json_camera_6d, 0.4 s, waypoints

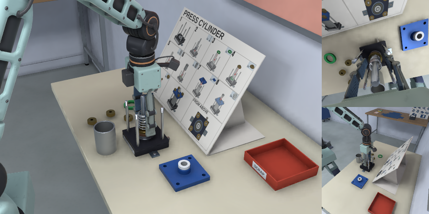R -44 41 1064, 1 84 54, 43 48 -77, 62. Base. Camera 1474, -1 -84 -54
{"arm": {"position": [-0.044, 0.041, 1.064], "rotation": [0.903, -0.239, 0.356, 0.428, 0.481, -0.765], "gripper": 0.062}, "base": [0.000, 0.000, 0.000]}

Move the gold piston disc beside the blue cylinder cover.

{"arm": {"position": [-0.043, 0.040, 1.064], "rotation": [0.904, -0.238, 0.355, 0.428, 0.483, -0.764], "gripper": 0.022}, "base": [0.000, 0.000, 0.000]}
